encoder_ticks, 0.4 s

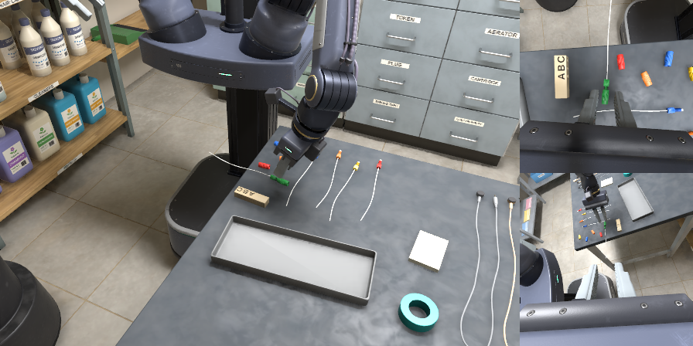R joints -23 26 -21 85 35 77 99, 478 -57 1120, -7 70 -71, 95 -16 -26, 25. L joints 16 42 -13 94 10 50 44, 443 311 826, -9 -36 -93, -97 23 0, 23. Torso joints 517. Camera 1110 507 1399, -71 -27 -65, -35 94 0
1789,2348,1805,3010,2450,2921,3178,25,2232,2529,1898,3113,2163,2620,2552,23,517

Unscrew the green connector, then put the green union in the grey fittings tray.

1789,2348,1805,3010,2450,2921,3178,25,2250,2568,1905,3106,2168,2586,2531,23,517
